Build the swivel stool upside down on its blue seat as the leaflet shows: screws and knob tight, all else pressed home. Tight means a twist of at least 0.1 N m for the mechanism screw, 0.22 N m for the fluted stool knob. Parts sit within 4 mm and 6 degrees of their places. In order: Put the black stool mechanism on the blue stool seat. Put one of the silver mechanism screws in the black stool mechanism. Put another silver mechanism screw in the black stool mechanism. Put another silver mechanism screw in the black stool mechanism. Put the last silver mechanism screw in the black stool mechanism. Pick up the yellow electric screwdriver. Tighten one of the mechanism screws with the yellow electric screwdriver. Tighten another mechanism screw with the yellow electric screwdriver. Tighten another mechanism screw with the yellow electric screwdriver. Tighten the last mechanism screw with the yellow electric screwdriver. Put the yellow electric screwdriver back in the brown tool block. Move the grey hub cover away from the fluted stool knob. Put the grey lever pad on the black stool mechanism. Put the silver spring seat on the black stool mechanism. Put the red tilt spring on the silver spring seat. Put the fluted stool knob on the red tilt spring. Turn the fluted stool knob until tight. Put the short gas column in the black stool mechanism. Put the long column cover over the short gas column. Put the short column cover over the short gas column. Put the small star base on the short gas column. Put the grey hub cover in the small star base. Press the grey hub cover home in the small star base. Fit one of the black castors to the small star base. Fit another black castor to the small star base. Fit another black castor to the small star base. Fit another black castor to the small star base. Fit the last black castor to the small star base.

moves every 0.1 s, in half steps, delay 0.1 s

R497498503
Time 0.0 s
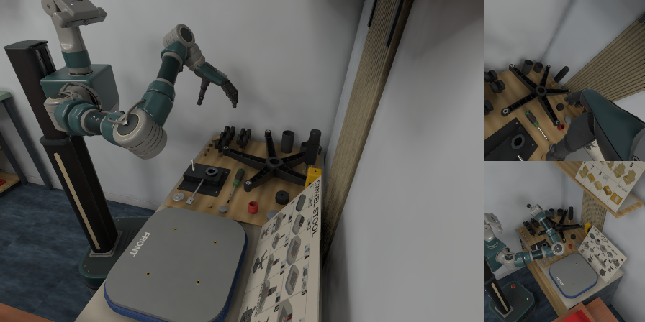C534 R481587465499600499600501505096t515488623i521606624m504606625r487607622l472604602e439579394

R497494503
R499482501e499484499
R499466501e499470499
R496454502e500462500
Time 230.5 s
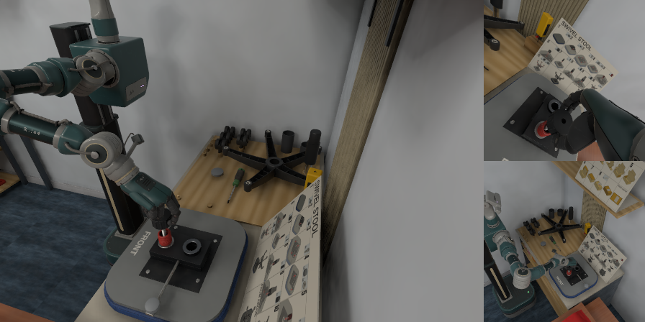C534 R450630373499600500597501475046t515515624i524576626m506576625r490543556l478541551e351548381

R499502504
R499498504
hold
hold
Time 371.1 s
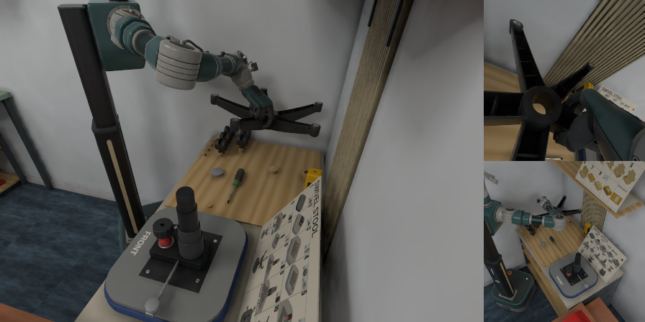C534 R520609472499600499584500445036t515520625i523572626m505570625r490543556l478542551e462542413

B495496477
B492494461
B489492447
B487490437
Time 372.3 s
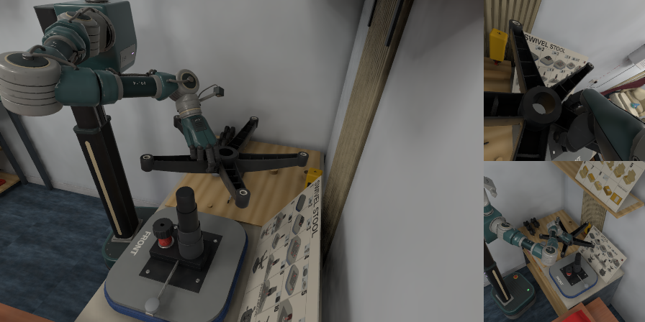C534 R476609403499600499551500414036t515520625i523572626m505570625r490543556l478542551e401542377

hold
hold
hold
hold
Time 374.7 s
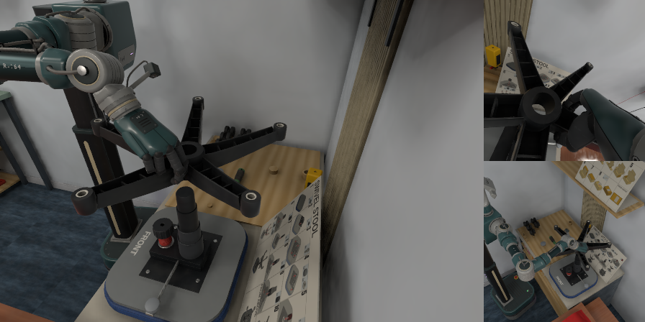C534 R464583361505600507583500444036t514520625i523571626m505570626r490543556l478542551e357531378

R492530485503494497500
R497526497
R497514503
hold
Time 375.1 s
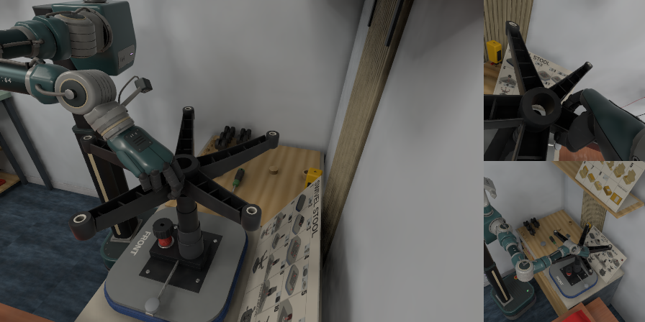C534 R462589356506599508586499448036t513520625i523571626m505570626r490543556l478542551e356531378

hold
R497494506503500500500
hold
hold
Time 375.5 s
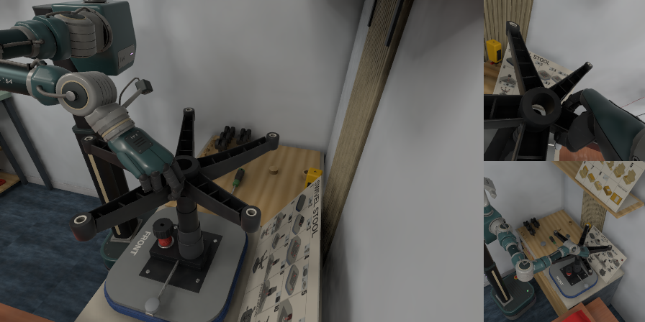C534 R462590356506599508586499448036t513520625i523571626m505570626r490543556l478542551e356530378

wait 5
R497492506
hold
hold
Rt504541484
hold
R497494503
R496498504
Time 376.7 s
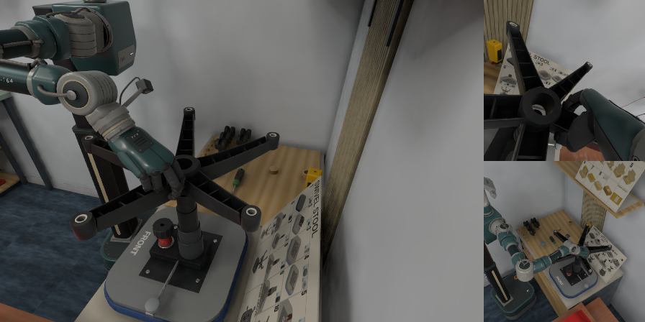C534 R462589356506599508586499448036t513520625i523571626m505570626r490543556l478542551e356530378

R495502503503502500500
R495506503503504500500
R495506503503504497500
R495504503
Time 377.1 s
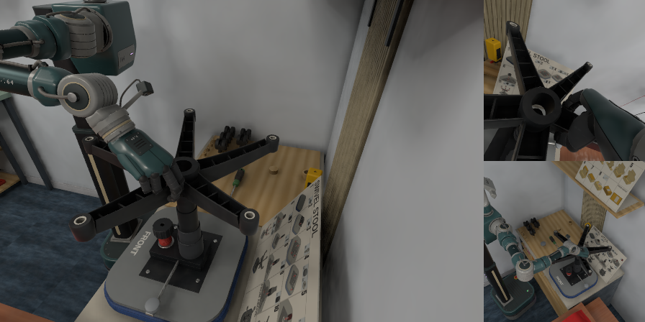C534 R461591356505599509585500447036t513520625i523571626m505570626r490543556l478542551e356530378

R495502503501504499500
R496502504
R496504504
R497502503
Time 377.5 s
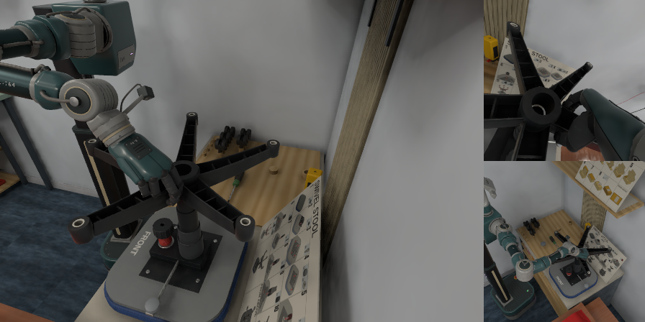C534 R461593356506599508584500445036t514520625i523571626m505570626r490543556l478542551e356530378

R497502503t505541484
R497500503503502497500
R497502503
R497502503
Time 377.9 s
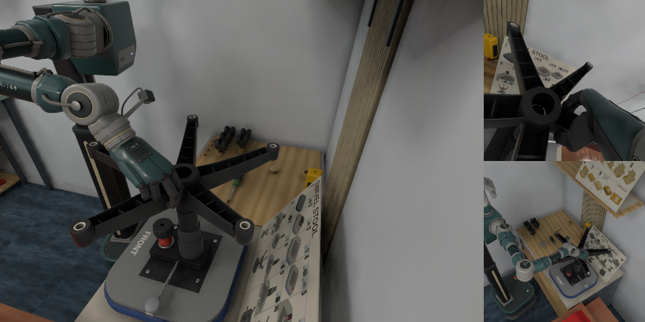C534 R461595356506599508584500445036t514520625i524571626m505570626r490543556l478542551e356530378

R497504503
R497504503
R497506503
R497504506
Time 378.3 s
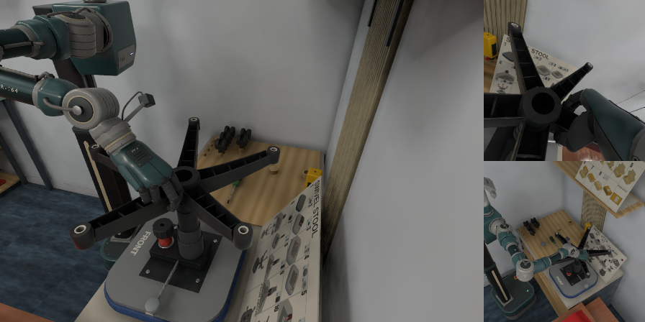C534 R461597356506599508583499444036t514520625i524571626m505570626r490543556l478542551e356530378

R497504506
R499504504
R497506503
R497504503
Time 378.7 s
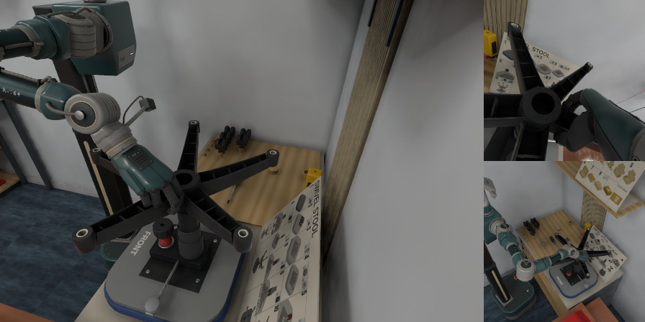C534 R461599356506599508583499445036t514520625i524571626m505570626r490543556l478542551e357530378

R499504504
R499506504
R496506504
R496504504
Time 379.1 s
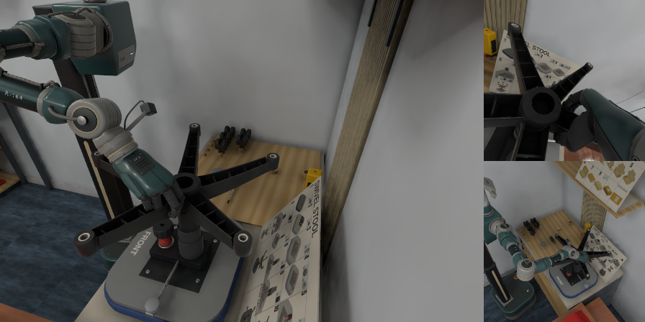C534 R461602356506599508583499445036t514520625i524571626m505570626r490543556l478542551e358530378

R497504503
R497506503
R497506503
R497504503
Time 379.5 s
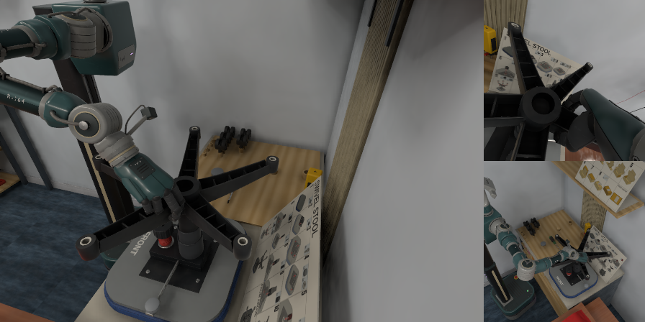C534 R461604356507599508583499445036t514520625i524571626m505570626r490543556l478542551e358530377

R497502503
R497502503
R497502503
R497502503
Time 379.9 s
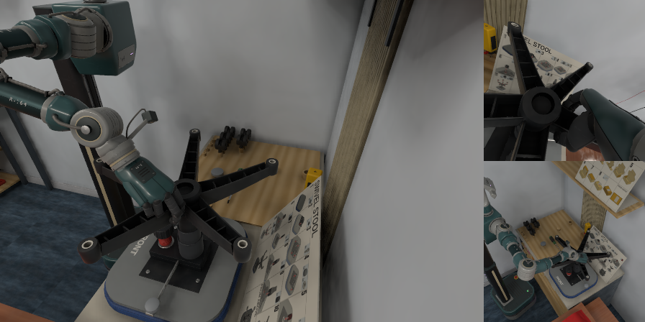C534 R461606356507599508583499445036t514520625i524571626m505570626r490543556l478542551e359530377

R497504503
R497508503
R496510504
R496512504
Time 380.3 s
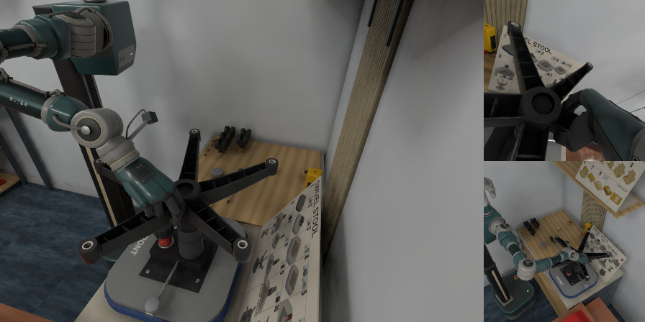C534 R461606356507599508583499445036t514520625i524571626m505570625r490543556l478542551e359530377

R497514503
R497516503
R497518503
hold
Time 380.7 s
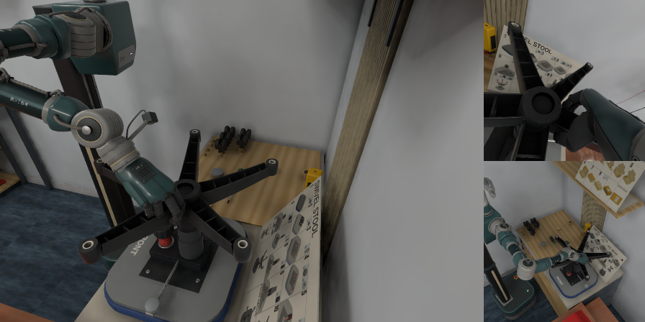C534 R461607356507599507583498445036t514520625i524571626m505570625r490543556l478542551e360530377

R499496501503500500500
hold
hold
hold
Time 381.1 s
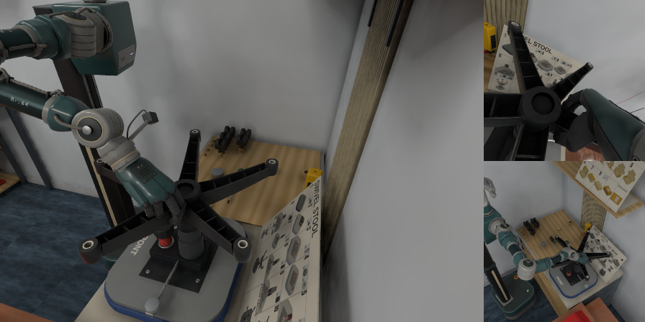C534 R461607356507600507583499445036t515519625i524571625m505570625r490543555l478542551e359530377

hold
hold
R497494503
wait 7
R497498503500500500500t503532490i498484495m500486494
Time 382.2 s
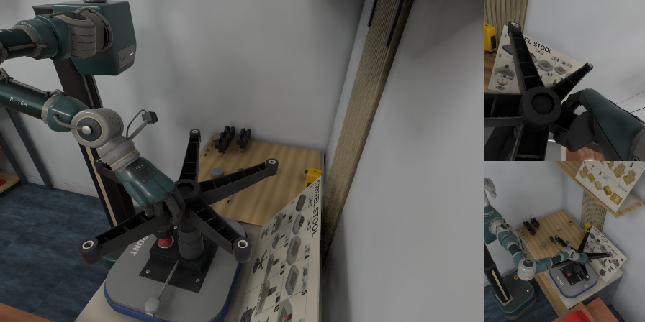C534 R461607356507599508583499445036t515520625i524571626m505570625r490543555l478542551e359530377

Rt501512498i499494499m500495498
Rt500499500i500501500m500501500
Rt500499500i500501500m500501500
Rt500499500i500502500m500501500
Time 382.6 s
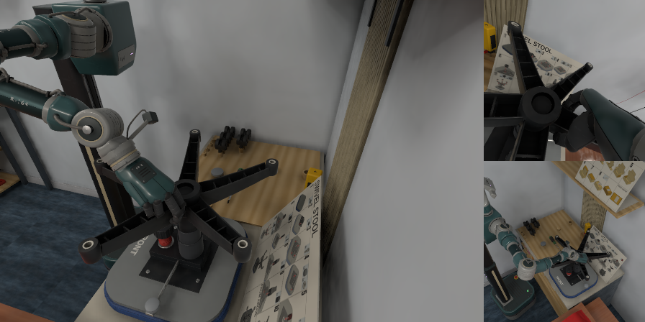C534 R461606356507600507583499445039t515518625i524573626m506572626r490543556l478542551e359530377

Rt500498500i500502500m500502500
Rt500495500i500505500m500505500r500499501l500499501
Rt500492499i500510499m500510499r500499502
Rt500489499i500514499m500514499r500498506l500499504
Rt500492500i500510500r500499505l501499504
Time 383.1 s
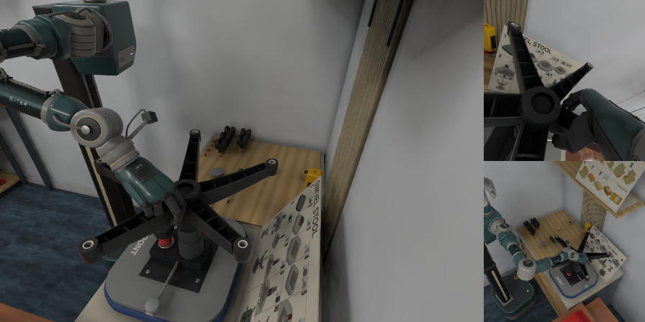C534 R460606356507599508583499445050t515513625i524579626m506577626r490542557l478541551e359530377

Rt500496500i500504500r500499509l501499506
Rm501501500r500499507
R499496504t500501500r500499506l500499504
R499476504r500500504l500500502
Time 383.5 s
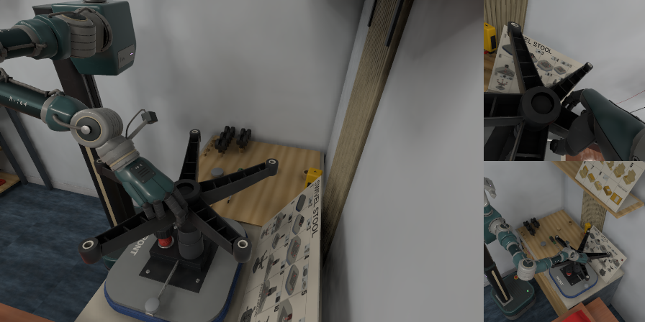C534 R460606356507599508583499445068t515505624i524588625m506588625r490540564l479539557e359530377

R500452503r500500501
R500426506r500500499
R504412514r500500498
R515420537501496501500r500500498
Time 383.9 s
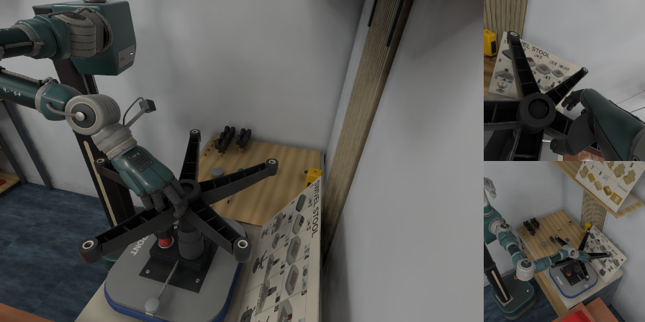C534 R461597356507599508583499445067t515506624i524588625m507587625r490540568l478539560e357529378

R529440564500494503500
R542470585499494501500
R546492595497494500500
R544504601499492501500
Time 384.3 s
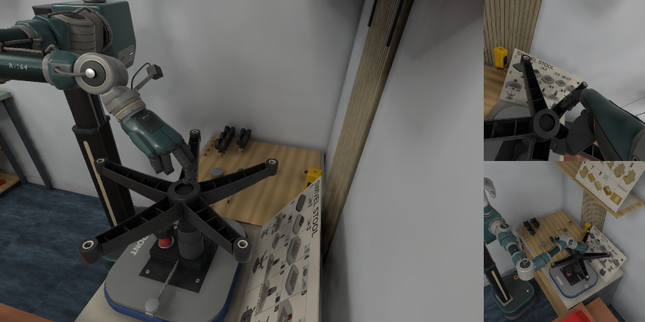C534 R466585367506600508585499447067t515506624i524588625m507587625r490540567l478539559e359530377

R540504603499492501500
R537504603499492501500
R531502603499492501500
R526502606499492501500
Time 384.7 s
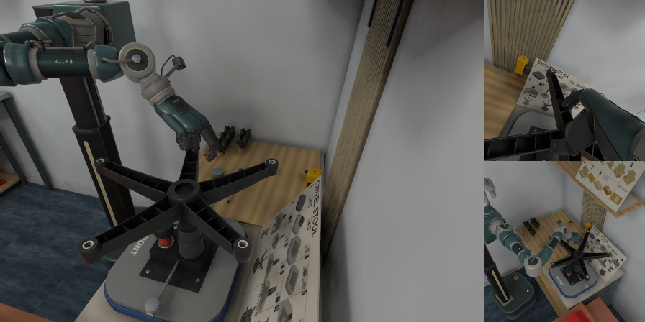C534 R475585388504600506588499452067t515506624i524588625m507587625r490540567l478539559e371533375

R522500608497492500500
R516500608499492501500
R513500608499492501500
R510506608499492501500e577516507
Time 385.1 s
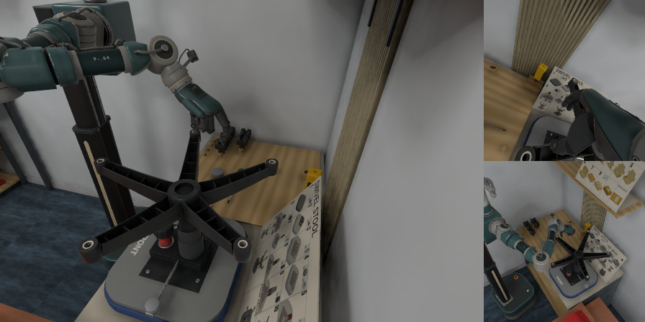C534 R480586408504600505590499457067t515506624i524588625m507587625r490540567l478539559e386537374

R509516607499492501500e579514511
R506526604497490500500e580520518
R501540600497490500500e579524522
R498554592499492501500e572534527
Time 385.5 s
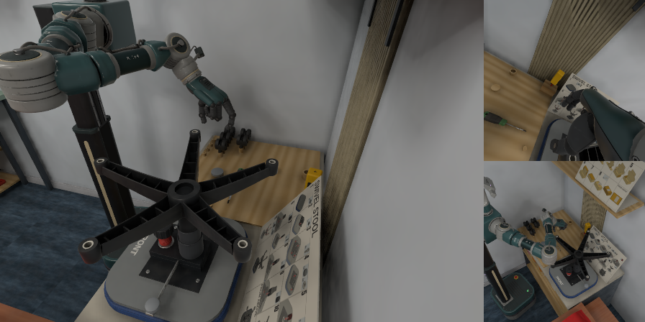C534 R483588430502600505592499462067t515506624i524588625m507587625r490540567l478539559e404541377

R496564582499492501500e563542529
R492576576499492501500e553544528
R488582567499492501500e544544529
R486586560499492501500
